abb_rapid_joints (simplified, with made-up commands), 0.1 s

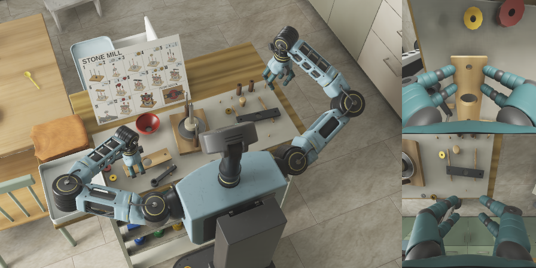R joints 130 73 -100 103 -71 114 -56, 402 -361 299, 0 0 -100, 0 -100 0, 36, tips 19 -26 131, 19 26 131, -19 26 131, -19 -26 131. L joints 101 63 -113 122 -93 76 62, 400 232 44, 0 0 -100, 100 6 0, 40, tips 19 28 115, 19 -28 115, -19 -28 116, -19 28 115. Torso joints 714. Base. Camera -530 339 1649, 51 -21 -83, -38 -92 1
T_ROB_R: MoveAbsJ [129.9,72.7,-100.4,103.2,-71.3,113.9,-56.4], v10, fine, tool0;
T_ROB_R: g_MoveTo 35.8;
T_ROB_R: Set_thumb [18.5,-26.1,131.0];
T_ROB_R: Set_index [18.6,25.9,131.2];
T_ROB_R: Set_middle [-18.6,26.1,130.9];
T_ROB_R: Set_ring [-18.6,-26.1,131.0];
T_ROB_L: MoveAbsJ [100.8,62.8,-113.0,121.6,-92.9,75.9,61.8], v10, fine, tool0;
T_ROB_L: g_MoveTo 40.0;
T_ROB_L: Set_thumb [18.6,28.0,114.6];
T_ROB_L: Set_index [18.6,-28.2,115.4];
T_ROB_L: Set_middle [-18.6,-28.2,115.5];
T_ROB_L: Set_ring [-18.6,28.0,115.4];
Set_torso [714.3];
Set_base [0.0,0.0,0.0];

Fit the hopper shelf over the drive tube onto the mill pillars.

T_ROB_R: MoveAbsJ [129.8,72.7,-100.4,103.1,-71.3,113.8,-56.5], v10, fine, tool0;
T_ROB_R: Set_middle [-18.6,26.2,130.9];
T_ROB_L: MoveAbsJ [101.7,63.0,-112.0,121.6,-91.5,77.3,61.4], v80, fine, tool0;
T_ROB_L: g_MoveTo 25.1;
T_ROB_L: Set_thumb [18.6,16.1,108.8];
T_ROB_L: Set_index [18.6,-9.1,105.4];
T_ROB_L: Set_middle [-18.6,-9.1,104.6];
T_ROB_L: Set_ring [-18.6,9.1,105.5];
